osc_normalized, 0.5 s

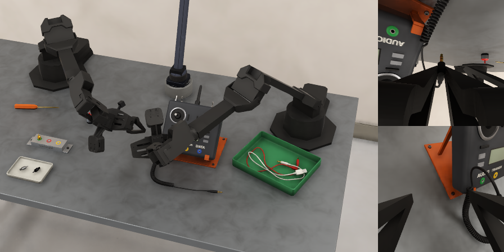R 357 6 99, -51 49 -71, 32 87 36, 60. L 392 82 107, -72 -49 -49, 57 -82 -1, 7. Camera 1545 668 1233, -71 -29 -64, -36 93 -2

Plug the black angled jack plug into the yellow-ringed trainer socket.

[0.000, 0.000, 0.000, 0.000, 0.000, 0.000, -0.82, -0.033, 0.044, -0.034, 0.481, 0.127, 0.233, 0.94]
